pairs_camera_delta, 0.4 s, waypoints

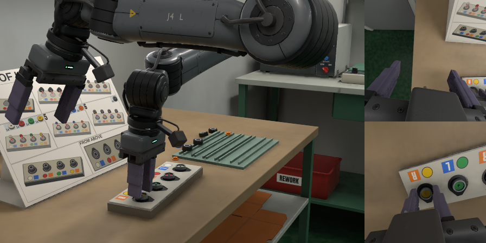R -86 136 1029, -9 96 28, 48 -21 85, 30. L -250 -12 875, -43 84 32, 58 -2 82, 94. Base. Camera 430, 0 -97 -24

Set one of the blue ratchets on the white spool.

R: position x=+1 y=-11 z=-1 grip=+2 | L: rotation rx=+0.0 ry=-0.1 rz=-0.1 | base forward=+0 left=+0 turn_left=+0.0
